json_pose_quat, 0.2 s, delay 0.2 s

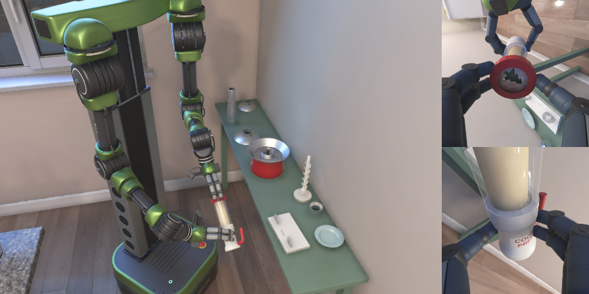R 491 -133 810, 78 58 -23, 46 -28 84, 39, tips 0 -29 145, 12 28 146, -12 27 146. L 393 -52 889, 68 -52 -52, -30 45 -84, 47, tips 0 31 145, 12 -33 146, -12 -34 147. Base. Camera 936 -833 1806, -45 67 -58, 84 55 -1
{"right": {"position": [0.491, -0.133, 0.810], "rotation": [0.124, 0.522, 0.586, 0.607], "gripper": 0.039, "thumb": [0.000, -0.029, 0.145], "index": [0.012, 0.028, 0.146], "middle": [-0.012, 0.027, 0.146]}, "left": {"position": [0.393, -0.052, 0.889], "rotation": [0.257, -0.315, 0.811, -0.420], "gripper": 0.047, "thumb": [0.000, 0.031, 0.145], "index": [0.012, -0.033, 0.146], "middle": [-0.012, -0.034, 0.147]}, "base": [0.000, 0.000, 0.000]}

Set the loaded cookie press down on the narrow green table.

{"right": {"position": [0.490, -0.133, 0.811], "rotation": [0.123, 0.522, 0.586, 0.607], "gripper": 0.024, "thumb": [0.000, 0.003, 0.133], "index": [0.012, 0.001, 0.137], "middle": [-0.012, 0.002, 0.137]}, "left": {"position": [0.394, -0.050, 0.890], "rotation": [0.428, 0.108, 0.860, -0.255], "gripper": 0.033, "thumb": [0.000, 0.001, 0.134], "index": [0.012, -0.007, 0.139], "middle": [-0.012, -0.007, 0.140]}}
